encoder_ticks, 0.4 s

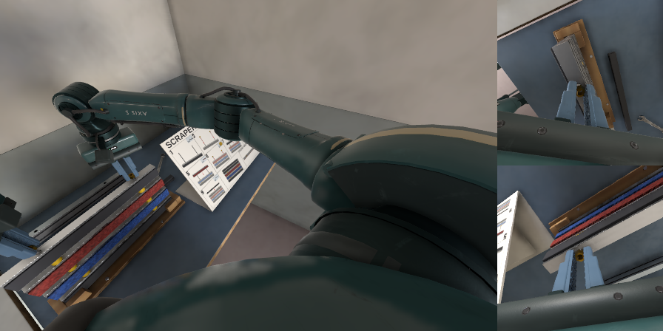R joints 82 8 -77 61 -103 96 -131, 557 -29 233, 1 1 -100, -4 100 0, 12. L joints 80 42 -78 96 -97 95 129, 485 190 231, 1 -2 -100, 97 -25 1, 12. Torso joints 435. Base. Camera 88 -54 605, 53 -46 -71, -66 -75 0
2980,2138,1171,2747,877,3139,562,12,2956,2524,1158,3143,948,3127,3511,12,435,0,0,2048

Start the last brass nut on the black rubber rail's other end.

2978,2137,1171,2744,877,3138,560,9,2956,2525,1158,3144,950,3128,3510,9,435,0,0,2048
